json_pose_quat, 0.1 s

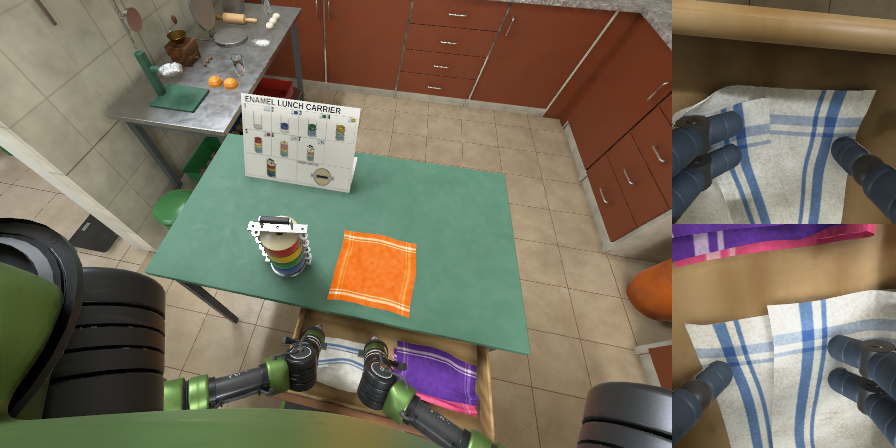R 214 -68 722, -1 0 -100, -100 0 1, 60, tips 0 -42 145, 12 36 146, -12 35 146. L 212 106 722, -1 0 -100, 100 0 -1, 56, tips 0 39 145, 12 -34 146, -12 -34 146. Base. Camera 98 14 1670, 52 11 -85, 21 -98 0
{"right": {"position": [0.214, -0.068, 0.722], "rotation": [0.003, 0.706, -0.708, -0.005], "gripper": 0.060, "thumb": [0.000, -0.042, 0.145], "index": [0.012, 0.036, 0.146], "middle": [-0.012, 0.035, 0.146]}, "left": {"position": [0.212, 0.106, 0.722], "rotation": [0.003, -0.708, -0.706, 0.004], "gripper": 0.056, "thumb": [0.000, 0.039, 0.145], "index": [0.012, -0.034, 0.146], "middle": [-0.012, -0.034, 0.146]}, "base": [0.000, 0.000, 0.000]}

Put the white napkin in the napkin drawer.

{"right": {"position": [0.213, -0.068, 0.720], "rotation": [0.006, 0.706, -0.708, -0.007], "gripper": 0.032, "thumb": [0.000, -0.021, 0.141], "index": [0.012, 0.020, 0.143], "middle": [-0.012, 0.020, 0.143]}, "left": {"position": [0.211, 0.106, 0.721], "rotation": [0.005, -0.708, -0.706, 0.005], "gripper": 0.014, "thumb": [0.000, 0.012, 0.138], "index": [0.012, -0.015, 0.142], "middle": [-0.012, -0.014, 0.142]}}
